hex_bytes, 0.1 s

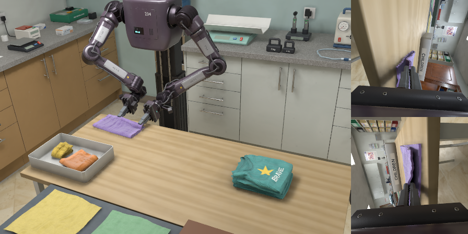R -348 957 1814, -45 31 -84, 15 95 27, 3. L -228 957 1721, -57 31 -76, -18 -95 -25, 3. Base. Camera 985, -2 47 88, 100 5 0

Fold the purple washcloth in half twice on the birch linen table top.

7FF7F07FF7F981A809DB980380D7F5800800800DB4800800800
